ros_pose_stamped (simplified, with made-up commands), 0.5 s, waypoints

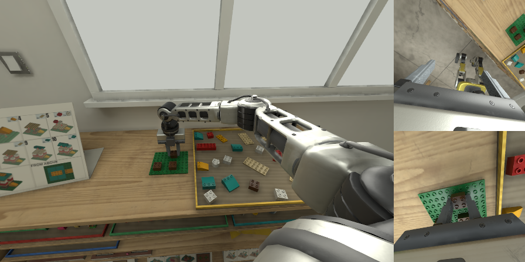R 538 -197 29, -1 0 -100, -49 -87 0, 31. L 338 221 397, 0 0 -100, 0 -100 0, 110. Base. Head -33 35. Camera 114 -48 457, 69 -45 -57, -54 -84 0
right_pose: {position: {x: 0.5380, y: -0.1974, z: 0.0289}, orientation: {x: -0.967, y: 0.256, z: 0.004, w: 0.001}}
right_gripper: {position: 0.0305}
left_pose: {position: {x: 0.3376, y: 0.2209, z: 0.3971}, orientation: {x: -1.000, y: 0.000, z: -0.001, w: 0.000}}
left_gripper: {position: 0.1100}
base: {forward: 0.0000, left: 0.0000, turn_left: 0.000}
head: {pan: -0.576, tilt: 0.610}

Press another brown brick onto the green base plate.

right_pose: {position: {x: 0.5363, y: -0.1964, z: 0.0149}, orientation: {x: -0.966, y: 0.258, z: 0.002, w: -0.001}}
right_gripper: {position: 0.0007}
left_pose: {position: {x: 0.3373, y: 0.2213, z: 0.3971}, orientation: {x: -1.000, y: 0.000, z: -0.001, w: 0.000}}
